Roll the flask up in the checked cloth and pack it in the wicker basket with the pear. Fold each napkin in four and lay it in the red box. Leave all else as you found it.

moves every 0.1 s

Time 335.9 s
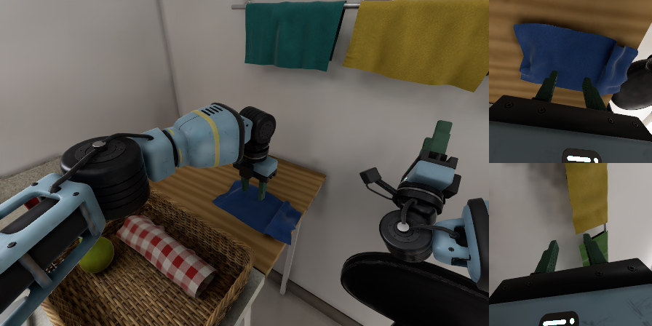C534 R594547343548445568469416455047e621544262 L506610364500600500578500438047e450550311 E510535

R513489501508500494500e506508493 L505502498500493499500
R508494501505500496500e504507496 L502503499500496500500
L500501500500498500500
hold
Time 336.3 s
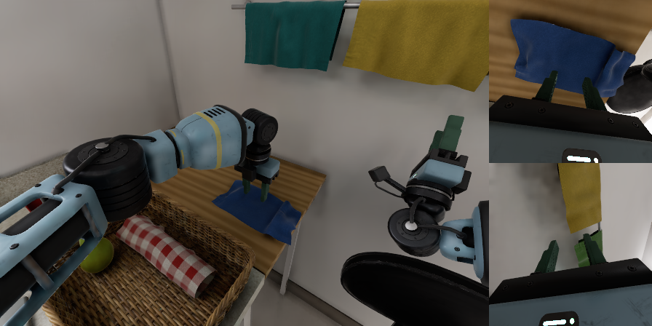C534 R597544343545439565464421450047e623547259 L507611364500600500582500443047e451551311 E510535

hold
hold
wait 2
L501503500500501500500
L503507500500502500500
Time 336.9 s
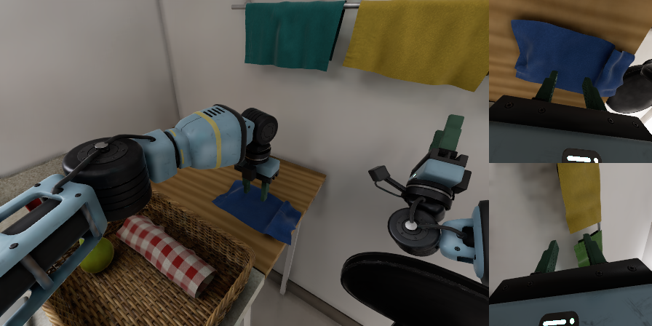C534 R597544343546439565464421450047e623547259 L507611364500600500582500442047e451551311 E510535

L504513501500503500500
L505516501500503500500
L505517501500502500500
L504515501500502500500
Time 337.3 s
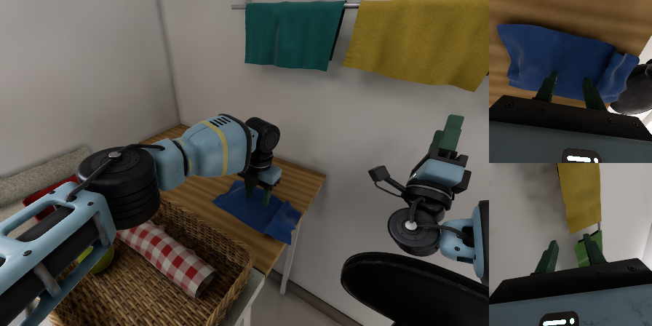C534 R597544343546439565464421450047e623547259 L509617364500600500579500439047e454554310 E510535

L502513500
L500512499
L500510500e502502499
L500508500e503501498
